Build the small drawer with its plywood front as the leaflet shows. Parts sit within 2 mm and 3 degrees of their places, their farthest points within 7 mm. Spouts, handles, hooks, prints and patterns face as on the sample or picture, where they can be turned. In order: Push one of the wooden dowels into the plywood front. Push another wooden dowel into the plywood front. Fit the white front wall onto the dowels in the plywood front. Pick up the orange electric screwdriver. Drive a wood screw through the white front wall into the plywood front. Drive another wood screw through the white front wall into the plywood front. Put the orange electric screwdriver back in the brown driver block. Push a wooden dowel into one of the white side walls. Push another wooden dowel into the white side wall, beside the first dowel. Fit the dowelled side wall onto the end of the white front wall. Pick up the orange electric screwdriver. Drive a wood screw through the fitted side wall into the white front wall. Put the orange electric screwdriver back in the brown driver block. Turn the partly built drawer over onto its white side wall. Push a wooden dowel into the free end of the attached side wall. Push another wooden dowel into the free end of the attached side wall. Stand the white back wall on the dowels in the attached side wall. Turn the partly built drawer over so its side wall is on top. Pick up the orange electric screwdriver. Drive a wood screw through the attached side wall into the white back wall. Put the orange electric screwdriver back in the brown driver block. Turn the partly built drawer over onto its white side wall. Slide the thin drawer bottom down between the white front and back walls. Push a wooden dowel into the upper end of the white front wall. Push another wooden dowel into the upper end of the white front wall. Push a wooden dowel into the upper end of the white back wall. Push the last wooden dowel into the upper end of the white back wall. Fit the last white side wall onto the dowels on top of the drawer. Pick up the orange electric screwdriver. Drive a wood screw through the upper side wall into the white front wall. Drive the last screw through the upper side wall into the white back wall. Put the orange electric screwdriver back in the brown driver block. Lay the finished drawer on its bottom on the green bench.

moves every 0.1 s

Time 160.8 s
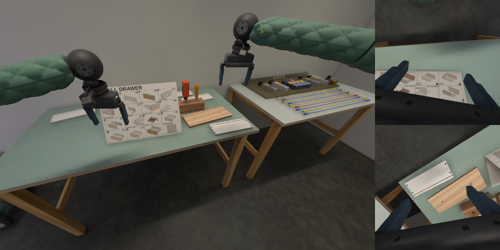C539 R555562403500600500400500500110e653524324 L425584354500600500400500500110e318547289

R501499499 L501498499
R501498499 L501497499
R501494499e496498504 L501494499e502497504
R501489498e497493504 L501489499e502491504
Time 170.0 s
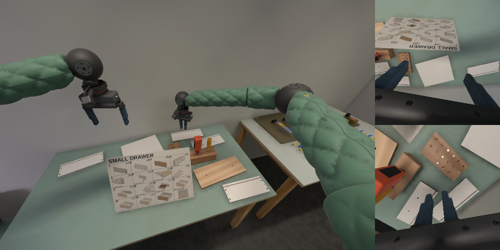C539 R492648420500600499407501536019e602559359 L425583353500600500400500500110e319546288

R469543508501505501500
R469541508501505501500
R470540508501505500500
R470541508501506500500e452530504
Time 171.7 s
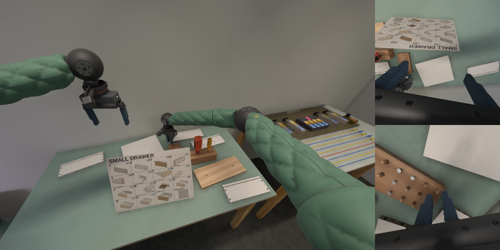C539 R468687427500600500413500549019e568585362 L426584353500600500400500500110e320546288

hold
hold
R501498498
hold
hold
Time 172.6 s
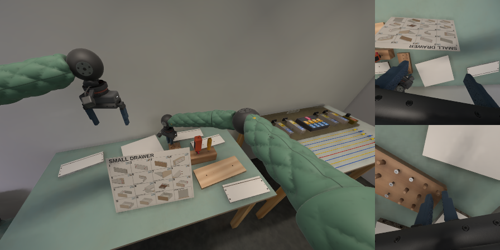C539 R468691427501600500413500550019e566587361 L426583353500600500400500500110e320546288

R500511498
R501508498
R501503499
R501500499
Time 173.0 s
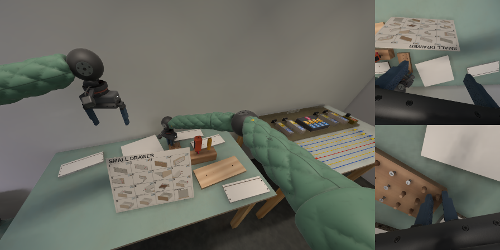C539 R468694427500600500413500550019e565590361 L426583353500600500400500500110e320546288

hold
R501498498500500500481
hold
R501498499
hold
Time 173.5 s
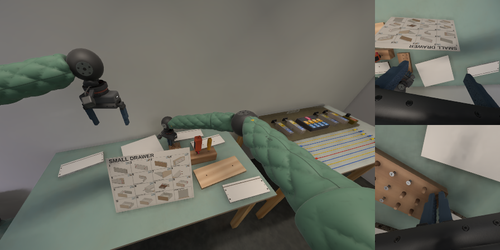C539 R468694427500600500413500550006e565590361 L426583353500600500400500500110e320546288

hold
hold
R501490499
R501482499
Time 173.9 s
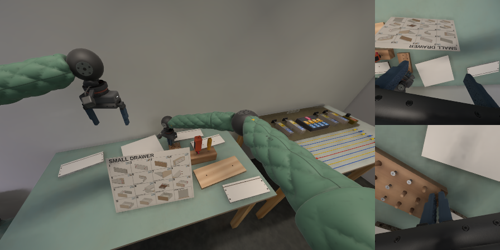C539 R468693427500600500413500550006e566589361 L426583353500600500400500500110e320546288

R502475499
R505473497
R513469494
R522468491
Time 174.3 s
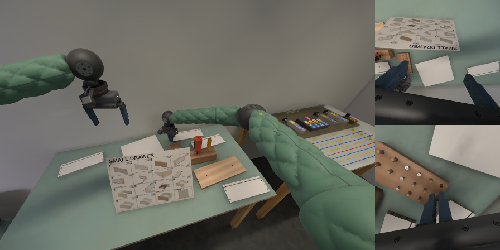C539 R471681426500600500413500550006e572582362 L426583353500600500400500500110e320546288

R529463488
R533459486
R535459485
R535459485
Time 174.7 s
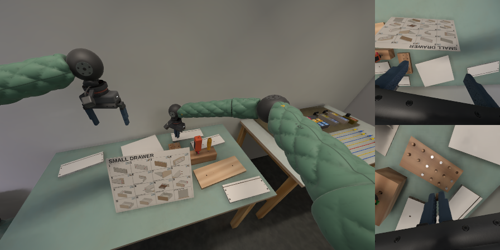C539 R483666421500600500413500550006e589572361 L426583353500600500400500500110e320546288

R535459486e531478495
R535459485e530477494
R536459485
R535460485
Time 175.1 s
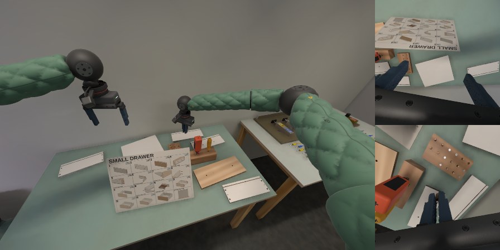C539 R499648414500600500413500550006e606561357 L425584353500600500400500500110e319547288

R536459486
R536460485
R539463484
R542469482
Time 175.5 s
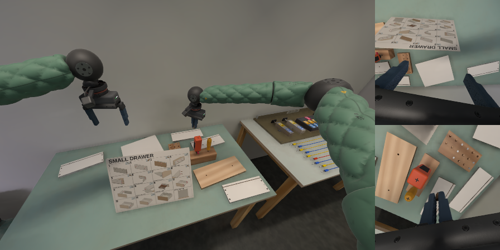C539 R512634409500600500413500550006e622552351 L425584353500600500400500500110e319547288

R547481481e536491480
R549497480e535498479
R547513481
R542525482
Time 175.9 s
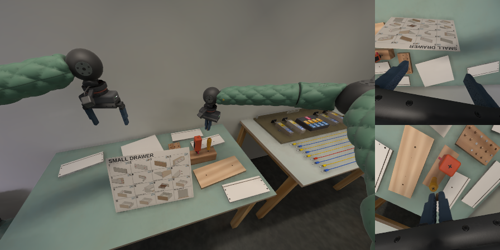C539 R533633401500600500413500550006e639549340 L425583353500600500400500500110e319547289

R538534484
R536537485
R535538485
R535537485e517516485
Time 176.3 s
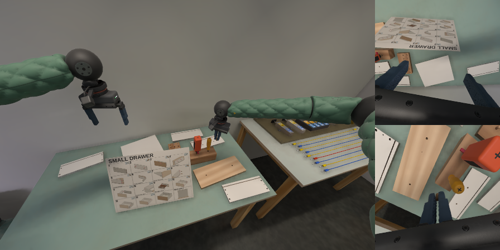C539 R548649395500600500413500550006e650557332 L425583353500600500400500500110e318547288

R536539484
R536537485
R536538485
R536538485
